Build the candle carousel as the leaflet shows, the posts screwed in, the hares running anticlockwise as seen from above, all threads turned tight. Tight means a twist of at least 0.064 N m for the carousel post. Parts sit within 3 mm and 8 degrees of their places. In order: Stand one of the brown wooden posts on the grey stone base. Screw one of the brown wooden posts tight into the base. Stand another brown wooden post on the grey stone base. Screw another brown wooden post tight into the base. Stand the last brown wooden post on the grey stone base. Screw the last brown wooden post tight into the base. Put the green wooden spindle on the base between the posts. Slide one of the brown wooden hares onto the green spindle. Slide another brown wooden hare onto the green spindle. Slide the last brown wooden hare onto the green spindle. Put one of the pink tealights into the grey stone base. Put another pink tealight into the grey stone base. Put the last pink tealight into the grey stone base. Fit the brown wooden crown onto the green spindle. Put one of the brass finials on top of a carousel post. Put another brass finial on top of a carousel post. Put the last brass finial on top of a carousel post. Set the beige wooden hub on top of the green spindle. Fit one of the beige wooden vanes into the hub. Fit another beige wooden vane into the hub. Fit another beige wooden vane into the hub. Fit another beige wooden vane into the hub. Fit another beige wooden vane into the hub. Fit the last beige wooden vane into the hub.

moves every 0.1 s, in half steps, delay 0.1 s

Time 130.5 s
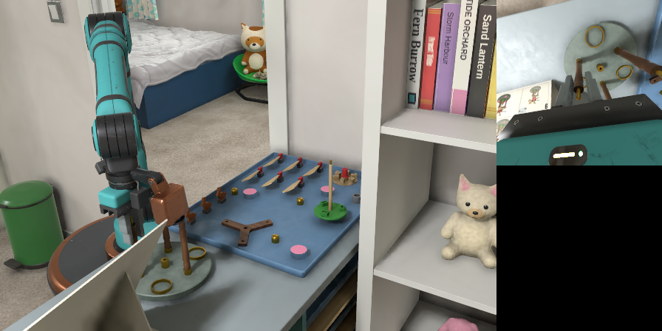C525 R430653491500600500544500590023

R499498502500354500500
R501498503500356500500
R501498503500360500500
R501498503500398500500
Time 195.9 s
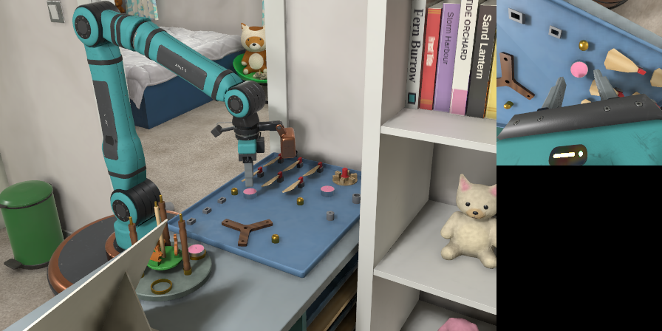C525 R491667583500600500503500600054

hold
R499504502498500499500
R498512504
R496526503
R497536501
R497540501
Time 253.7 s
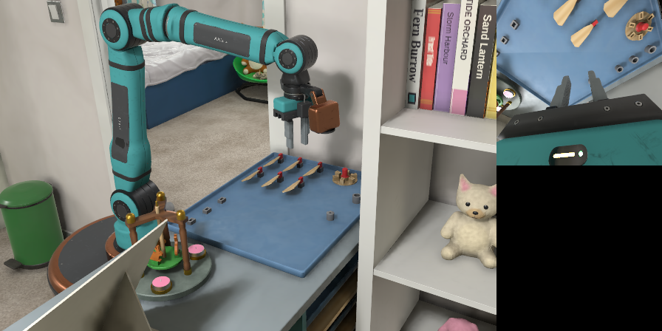C525 R526638571499600499587501549034

R626558608501486498500
R622570604501486498500
R608582592503488499500
R589592576503492499500
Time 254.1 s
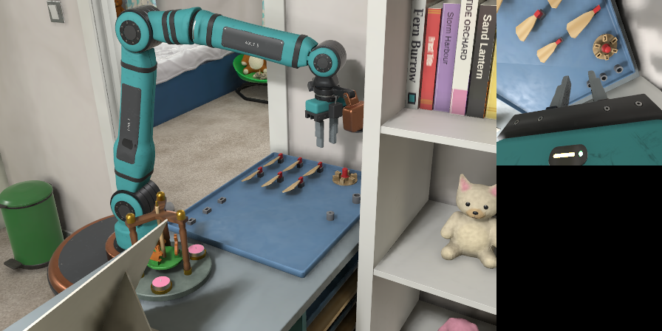C525 R545645587500600499584501554034

R563590553501494498500
R537572533
R517548515
R504522505
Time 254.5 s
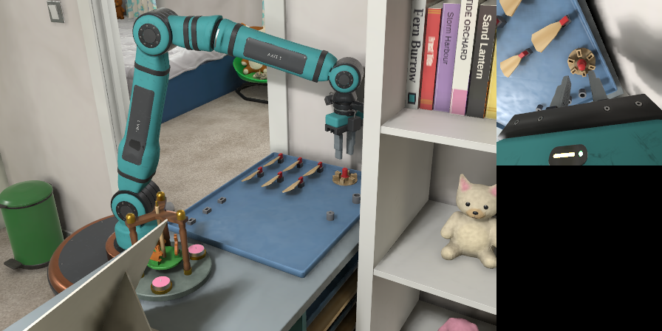C525 R559660599499600499581501559034

hold
hold
hold
hold
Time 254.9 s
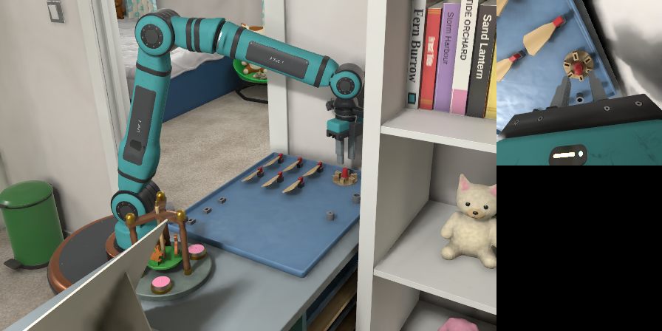C525 R560664600500600499581500559034

hold
hold
R496498498
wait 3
R496504498502500501496
R496512498
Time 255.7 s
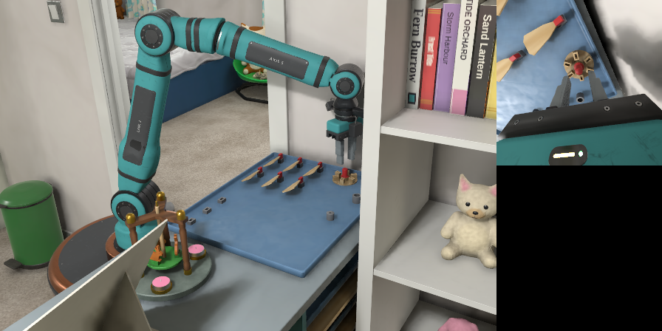C525 R560664600500600500581500559034

R496524498
R496534500
R496538500500502500500
R496538500
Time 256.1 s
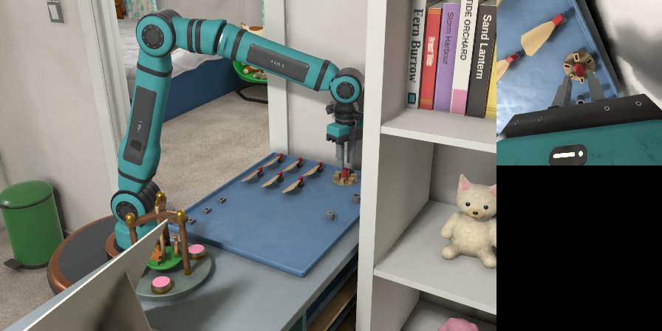C525 R560668600500600500581500559030

R497528501
R497518501
R497508501
hold
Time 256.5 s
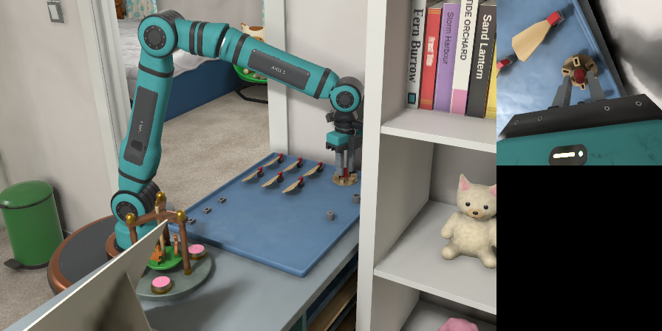C525 R560674600499600500581500558030

hold
R498498499500500500478
hold
hold
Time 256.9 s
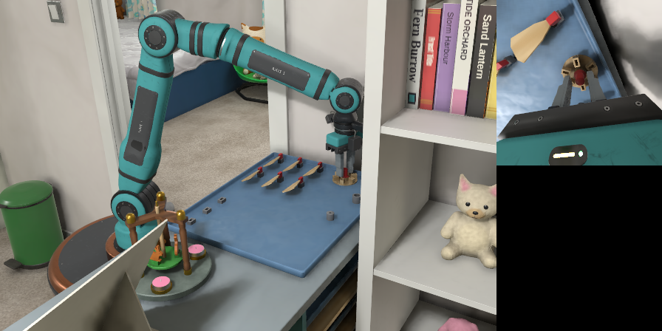C525 R560674600499600500581500558020

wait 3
R496486498
R490472493
R473444479
R450422461
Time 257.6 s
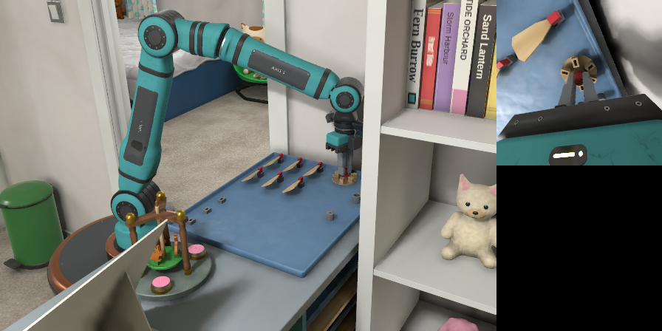C525 R560673599499600500581500558015

R423408435
R402406415500502500500
R388412404
R382418398
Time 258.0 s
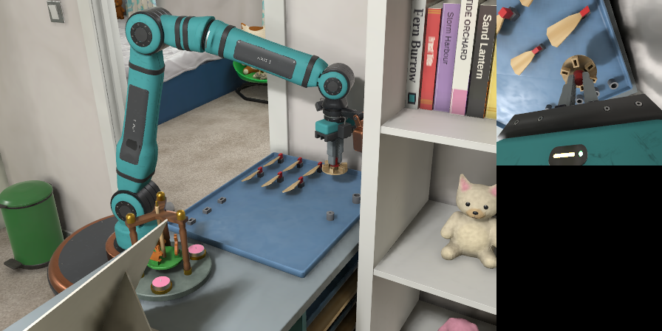C525 R549660591500600501581500558015

R376426395500502500500
R374430394
R373434394497504501500
R373436394
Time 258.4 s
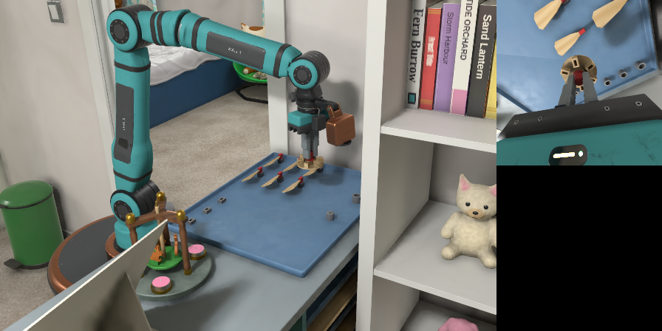C525 R532649576500600501582499557015

R372438391
R372442391499502502500
R370444390
R370446390499502502500
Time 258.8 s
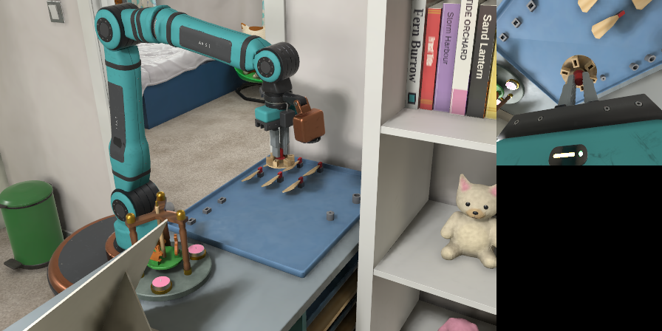C525 R512638558501600500583499556015

R370448390
R368450389499502502500
R368452389
R368454389499504502500
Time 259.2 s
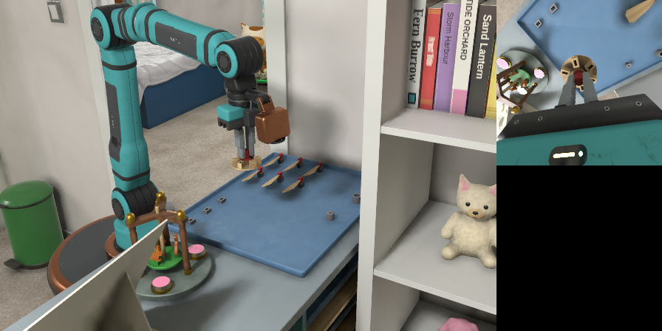C525 R488629537501600501584499555015

R367458388
R367464388
R367474386497502501500
R370486390
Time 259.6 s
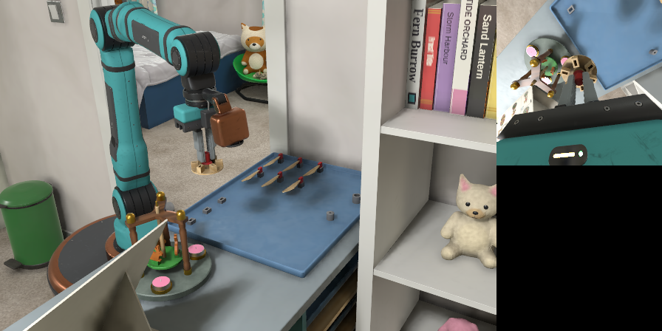C525 R466622519501600501585499553015

R384506402499502502500
R404524421499502502500
R437534447
R465532473
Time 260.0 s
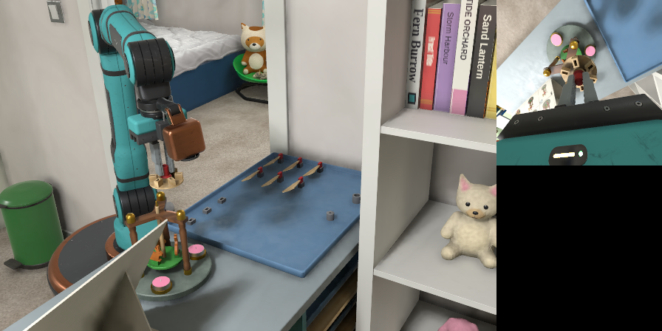C525 R447622502501600501585499552015

R485522490
hold
hold
hold
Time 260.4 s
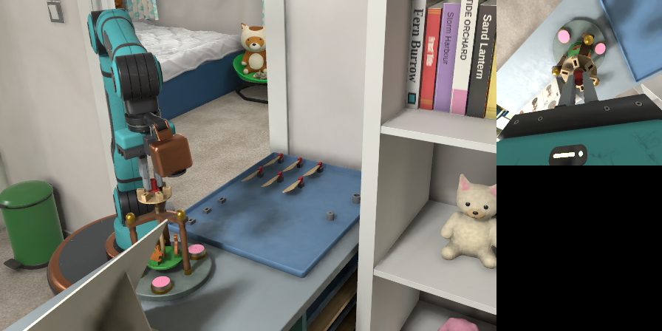C525 R442626498500600500585500552015

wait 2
R501498503
R502498505
hold
R502496505
hold
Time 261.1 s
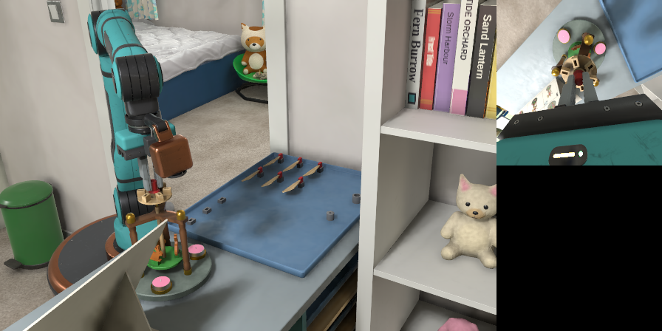C525 R442627498500600500585500552015

hold
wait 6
R499500502
R499506502499502502500
R499512502
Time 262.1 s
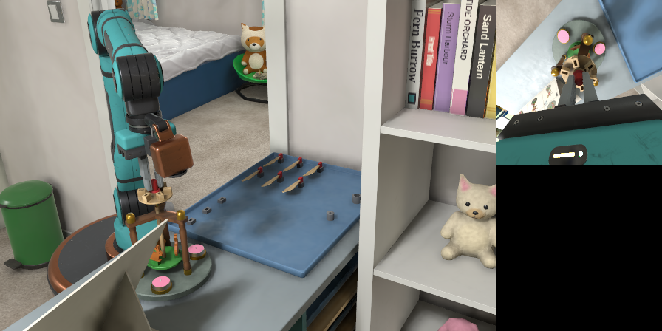C525 R443627498500600500585500552015

R501518503
R500520504
R500522504
R498518504
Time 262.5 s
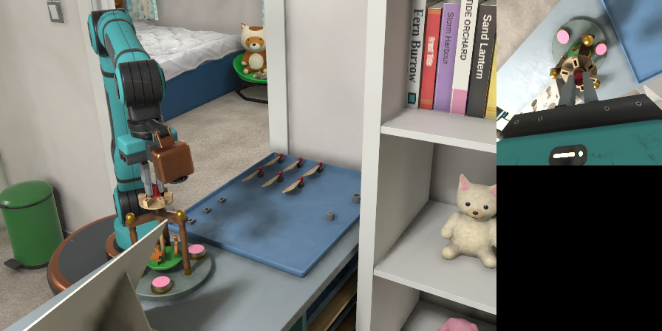C525 R443630498500600500586500551015

R499512502
R499506502
hold
hold
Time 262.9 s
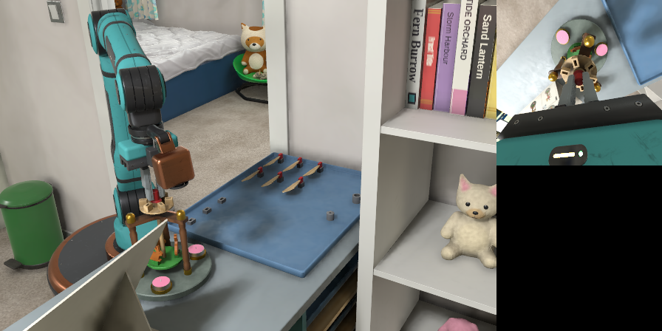C525 R443632498500600500586500552015

R499498502500500500510
hold
hold
hold
R500496504
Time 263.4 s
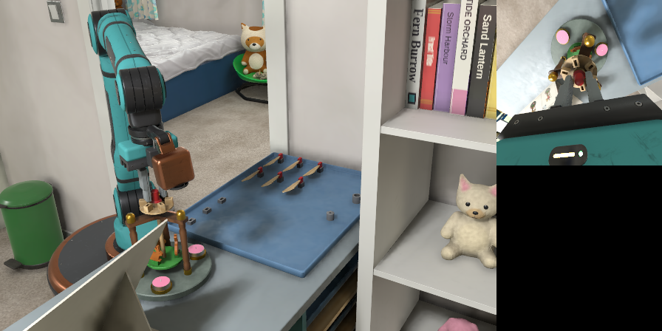C525 R443633498500600500586500552025

R500488504
R502476505
R508454515500504500500
R517436532502508501500
R536428561505520503500
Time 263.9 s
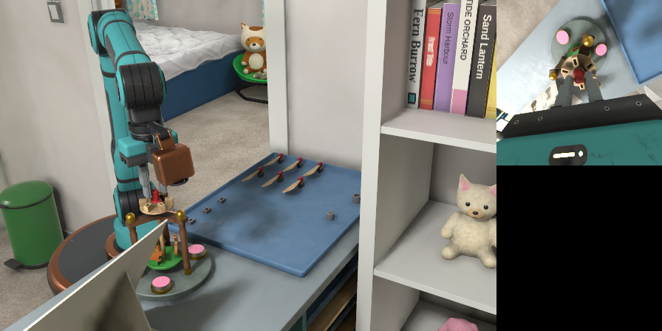C525 R443630499500600500586500551025

R555436589509530505500
R573458616512538504500
R585480632513542505500
R589504641514544503500
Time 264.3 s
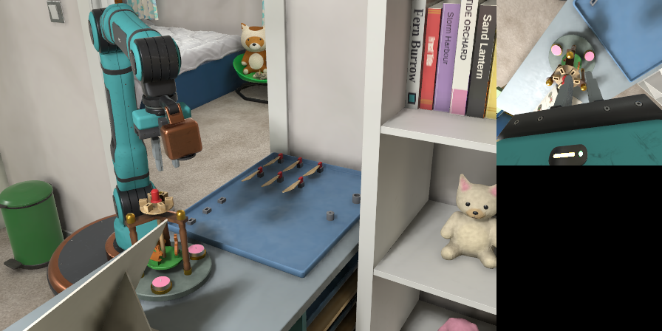C525 R451620511498600504592500538025

R592518644514544503520
R592530644515544501500
R593538643515542501500
R592544640515542501500
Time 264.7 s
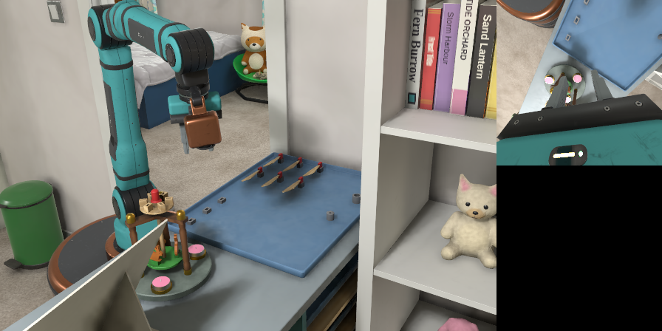C525 R466621534498599512599500514045

R592548640514540498500
R590552639513540497500
R589556636513540496500
R589560636513540496500
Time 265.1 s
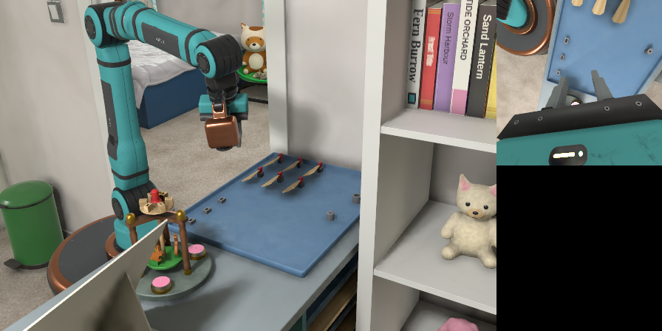C525 R481629557501598520600501491045

R589566632513540496500
R589570632513540496500
R587574628513540493500
R584580625513542493500
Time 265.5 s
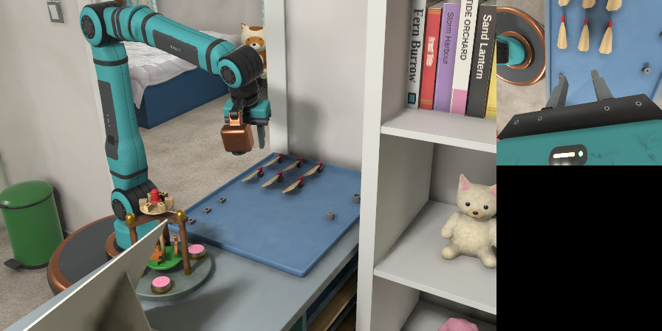C525 R496640578508596525595501469045

R580588616514540491500
R567592600511536492500
R554592578508528493500
R534576551505518496500
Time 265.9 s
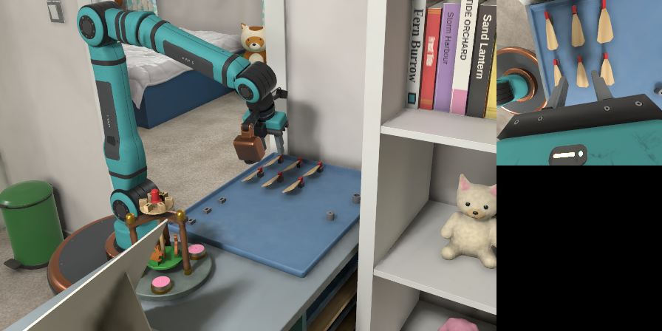C525 R509654598517594529586500448045

R519556528
R507532513
hold
hold
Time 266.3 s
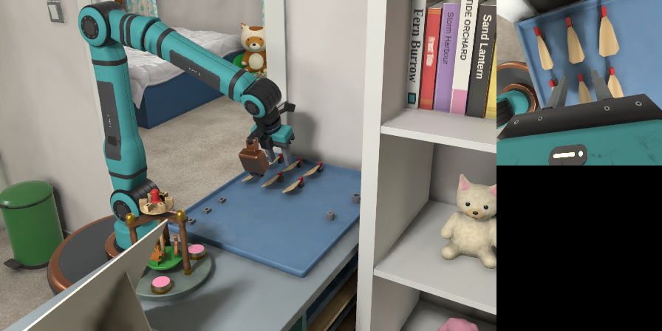C525 R514664604521593530581500442045

hold
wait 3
R496500498
hold
hold
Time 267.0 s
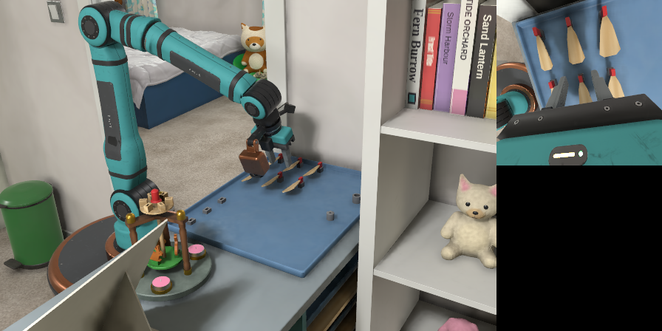C525 R514665605521593530581500442045

hold
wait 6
R499506502500502500475
R497516501
R497530501
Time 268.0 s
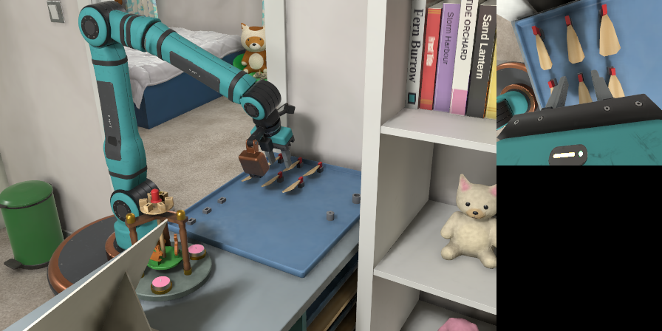C525 R514666604521593529581500442043

R497536501
R499532502501500498500
R499524502
hold
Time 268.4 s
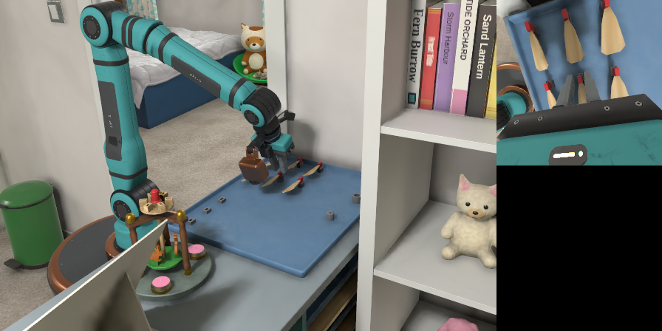C525 R514671604521593530581500441020

R498506499
hold
R497498501500500500481
hold
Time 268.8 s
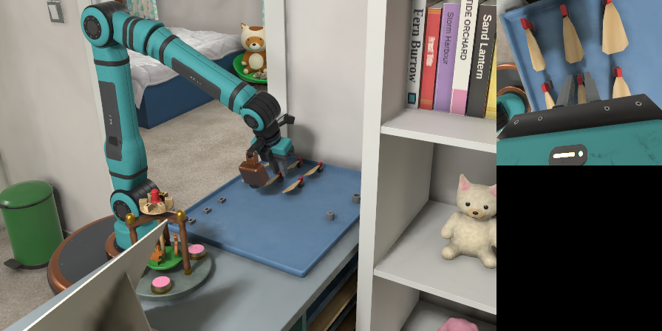C525 R514673604522593530581500441020

hold
R500498500
hold
hold
R499488502
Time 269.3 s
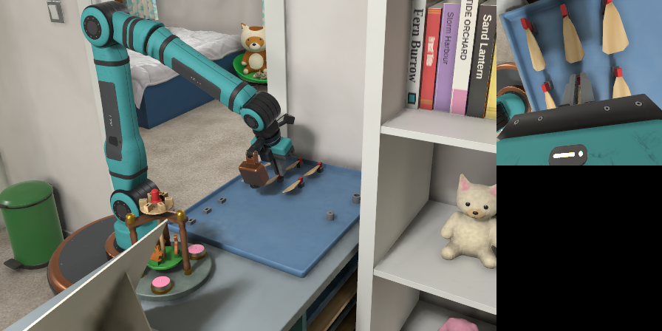C525 R514673604522593530581500441007

R498476499
R494452495
R488432485500496500500
R473410461500488500500
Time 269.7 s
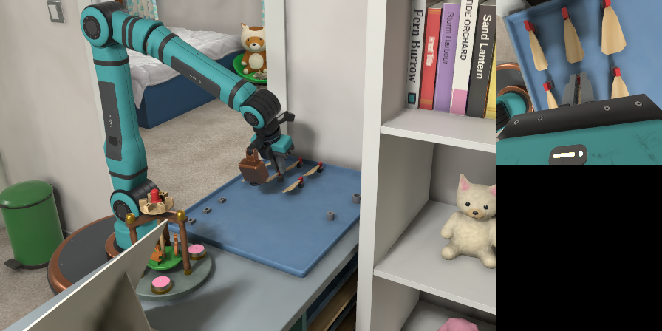C525 R514671604522593530581500441007

R457400435500478500500
R440400408500468500500
R427404388499462502500
R419412375499458502500
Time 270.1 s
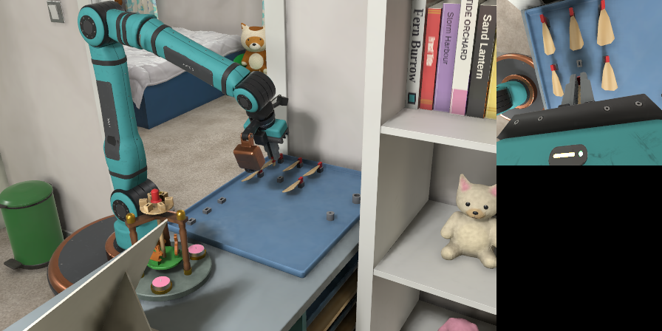C525 R509657597520593531585500447007

R415418368499458502500
R412426365499458502500
R411430364499458502500
R410434361497458501500
